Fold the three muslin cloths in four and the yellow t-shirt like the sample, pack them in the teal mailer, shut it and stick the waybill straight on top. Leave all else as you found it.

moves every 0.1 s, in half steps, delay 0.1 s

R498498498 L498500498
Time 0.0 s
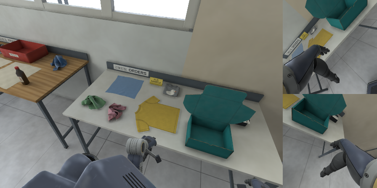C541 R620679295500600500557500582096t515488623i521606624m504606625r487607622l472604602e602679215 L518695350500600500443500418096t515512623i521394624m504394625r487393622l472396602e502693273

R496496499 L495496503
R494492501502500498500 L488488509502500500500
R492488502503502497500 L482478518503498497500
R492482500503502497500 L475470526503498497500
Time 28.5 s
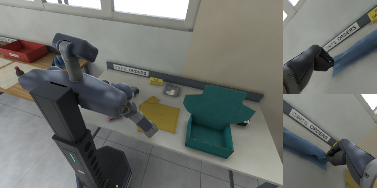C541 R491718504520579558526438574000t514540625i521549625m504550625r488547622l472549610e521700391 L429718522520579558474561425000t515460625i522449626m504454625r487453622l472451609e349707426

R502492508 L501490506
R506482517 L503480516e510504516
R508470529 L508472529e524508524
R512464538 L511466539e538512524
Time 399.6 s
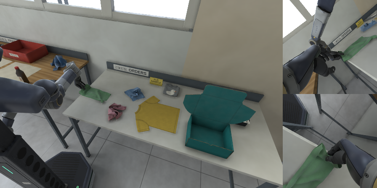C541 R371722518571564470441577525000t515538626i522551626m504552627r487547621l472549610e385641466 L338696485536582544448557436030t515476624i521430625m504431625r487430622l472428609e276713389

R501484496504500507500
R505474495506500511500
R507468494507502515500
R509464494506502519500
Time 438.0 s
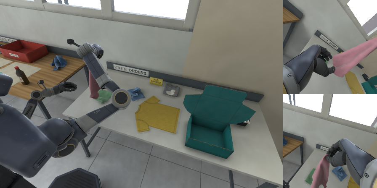C541 R425611469470583546537465586000t515542622i521555624m504554625r488551622l473553609e480618374 L379674462598518502502500400030t515476624i521430625m504431625r487430622l472428609e311712373

R494500510501522504500 L503502497500494500500
R494500510501522504500 L503502497500494500500
R494498510501524504500 L503500495500494500500
R493498508500524502500 L503500495500494500500
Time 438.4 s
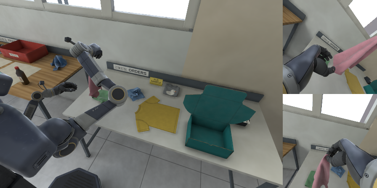C541 R424611472477582552555467577000t515542622i521555624m504554625r488551622l473553609e474616380 L380674462598518507507500400030t515476624i521430625m504431625r487430622l472428609e314712370

R492498508502522502500 L503500495500494500500
R492500510503522503500 L503500495500494500500
R494500510501524504500e469496525 L503502495500494500500
R493498508501524504500e464504530 L503502495500494500500
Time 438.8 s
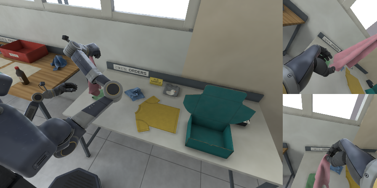C541 R423611475485581556568467565000t515542622i521555624m504554625r488551622l473553609e468613384 L381675461598518512512500401030t515476624i521430625m504431625r487430622l472428609e316713368

R492500508501522504500e465502528 L503502495500494500500
R492500508500522502500 L501500496502494500500
R493498508500524502500 L503500495502494500500
R492498508503524503500 L503502495500494500500
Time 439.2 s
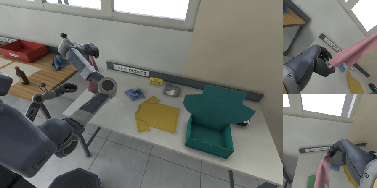C541 R422611477492581559578469554000t515542622i521555624m504554625r488551622l473553609e462613389 L381675461597518516516500401030t515476624i521430625m504431625r487430622l472428609e318713365

R492498508503522503500 L503502497500494500500
R492500508501522504500 L503502497500494500500
R492500508501524504500 L503500495500494500500
R492498508501524504500 L503500495500494500500
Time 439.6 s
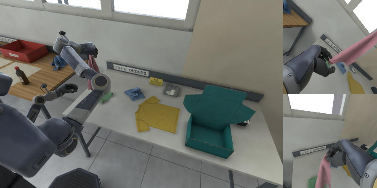C541 R420611480501580560588471537000t515542622i521555624m504554625r488551622l473553609e451611394 L382676461596518521521500402030t515476624i521430625m504431625r487430622l472428609e320713362

R491498506503522503500e452508523 L503502495500494500500
R491498506502522502500e451510521 L503502495500494500500
R493500508500520502500 L503500495500494500500
R495500505500518502500 L503500495500496500500
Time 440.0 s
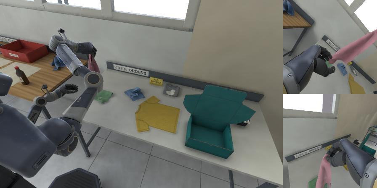C541 R419611482508579560593472523000t515543622i521555624m504554625r488551622l473553609e444612397 L383676461595518524525500403030t515476624i521430625m504431625r487430622l472428609e322713361

R496500501500514502500 L503500495500496500500
R496498501502508502500
R498498498502504502500
L500500498
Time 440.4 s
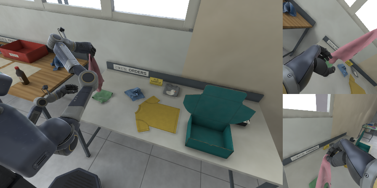C541 R418611483512579560595474515000t515543622i521555624m504554625r488551622l473553609e437611399 L383676461595518527527500404030t515476624i521430625m504431625r487430622l472428609e323713359

hold
hold
hold
hold
